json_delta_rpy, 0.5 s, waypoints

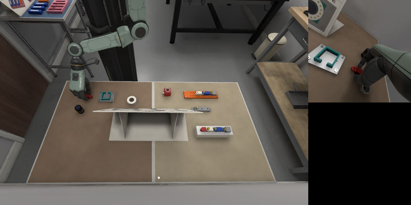R 14 -375 23, 3 -4 -100, 54 -84 5, 15, tips 19 32 149, 20 80 150, 8 53 89, -14 49 80. Base. Camera 610 -483 741, -31 40 -86, 77 64 2

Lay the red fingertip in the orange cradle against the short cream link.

{"arm": {"position": {"x": -0.1, "y": -0.1, "z": -1.7}, "rotation": {"roll": -0.1, "pitch": 0.1, "yaw": 0.0}, "grip": 0.09, "thumb": {"thumb_x": 0.0, "thumb_y": 4.5, "thumb_z": 0.0}, "index": {"index_x": 0.5, "index_y": -4.5, "index_z": 0.0}, "middle": {"middle_x": -0.1, "middle_y": 0.0, "middle_z": -0.5}, "ring": {"ring_x": 0.0, "ring_y": -0.1, "ring_z": -0.6}}}
